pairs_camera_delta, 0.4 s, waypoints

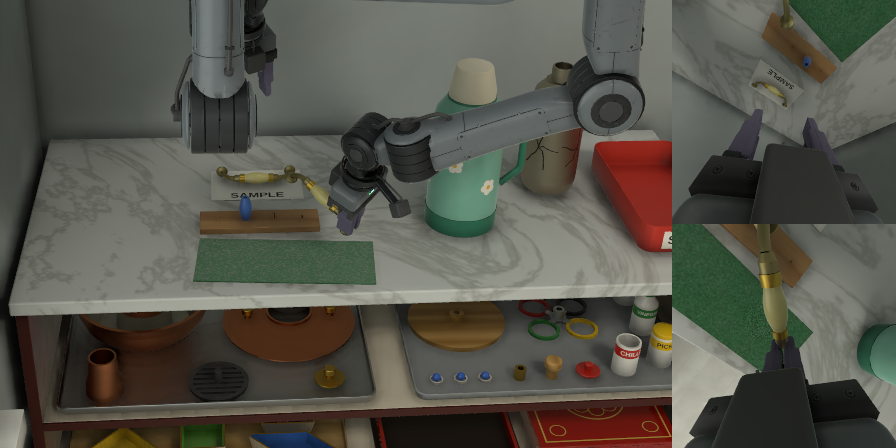R 21 -2 1854, -15 59 80, 59 -60 55, 7. L -151 -221 1881, -3 66 75, -87 35 -34, 60. Base. Camera 1043, 3 -85 -52

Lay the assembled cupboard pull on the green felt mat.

R: position x=+2 y=+8 z=-2 rotation rx=-12.5 ry=-1.5 rz=-12.1 grip=-7 | L: position x=+0 y=+0 z=+0 | base forward=+0 left=+0 turn_left=+0.0
